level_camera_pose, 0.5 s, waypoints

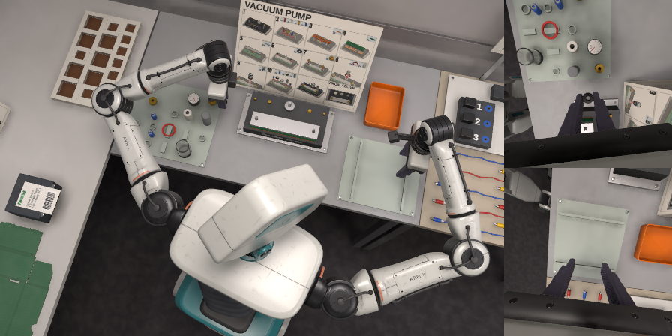R 430 1285 409, 0 100 0, 24 0 97, 56. L -94 1295 616, -1 100 0, 15 0 99, 22. Base. Camera 2267, 0 96 29, 100 1 0
R608821352500600500524500597056 L476824404499600500515500599022 B500500500

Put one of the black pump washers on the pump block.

L499824396500600500515500599000
